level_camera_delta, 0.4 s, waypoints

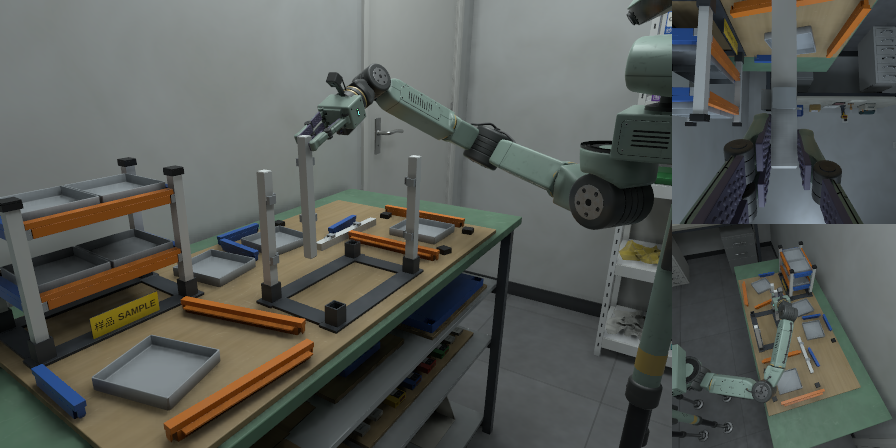R -54 146 973, -54 42 -72, 80 0 -60, 19. Base. Camera 461, 0 31 95, 100 1 0

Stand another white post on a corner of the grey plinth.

R499500501500500500490 B409563499
